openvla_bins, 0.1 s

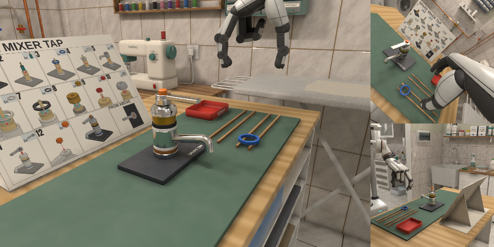R 160 -153 649, 3 93 36, -94 -10 33, 103, tips 22 4 177, 34 129 178, 9 127 178, -14 57 93, -30 55 85. Camera 296, -2 -94 -35

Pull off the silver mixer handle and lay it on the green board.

118 129 122 128 106 120 154 128 130 128 128 124 128 128 125 128 128 128 128 128 128 128
